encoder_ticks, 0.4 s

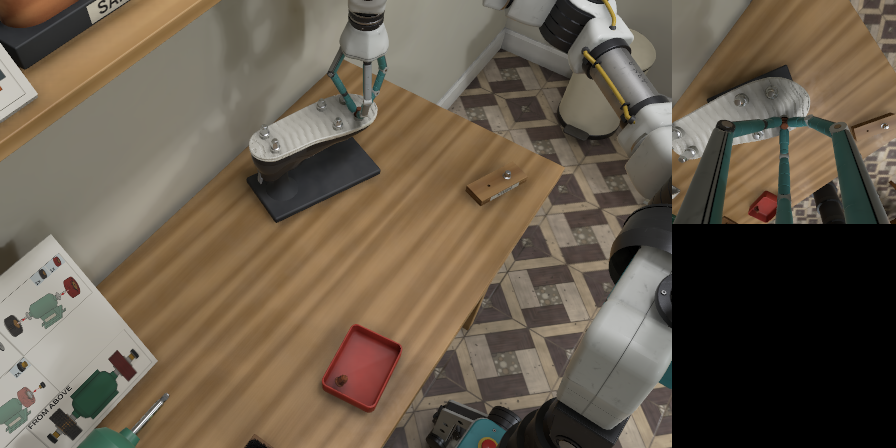R joints 100 41 -83 74 -90 101 14, 631 -215 187, 0 0 -100, -94 -33 0, 9, tips 0 -10 199, 9 7 199, -9 6 199. Torso joints 295. Base. Camera 113 537 1071, 35 -47 -81, -78 -63 3
3181,2513,1105,2887,1029,3198,2207,9,0,-10,199,9,7,199,-9,6,199,295,0,0,2048

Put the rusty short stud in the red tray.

3178,2509,1112,2881,1024,3205,1585,0,0,-3,196,-3,-1,194,4,-1,194,295,0,0,2048
